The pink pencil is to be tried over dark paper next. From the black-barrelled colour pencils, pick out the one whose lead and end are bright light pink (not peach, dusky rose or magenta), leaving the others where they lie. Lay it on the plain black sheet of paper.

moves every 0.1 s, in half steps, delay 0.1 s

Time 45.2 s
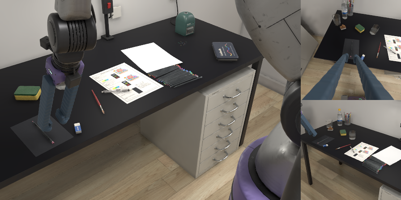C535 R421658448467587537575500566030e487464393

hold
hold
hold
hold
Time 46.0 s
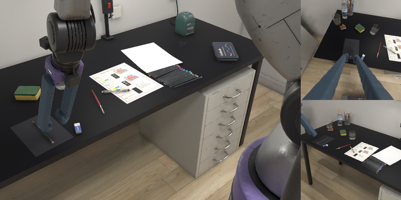C535 R421658447467587537575500567030e487464393

hold
hold
hold
hold
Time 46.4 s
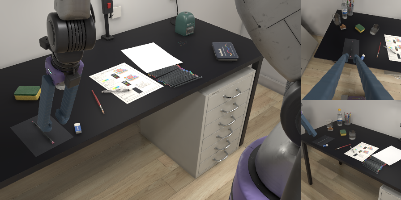C535 R421658447467587537575500567030e487464393

hold
hold
hold
hold
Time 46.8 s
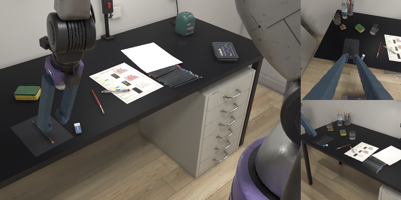C535 R421658447467587537575500567030e487464393

done
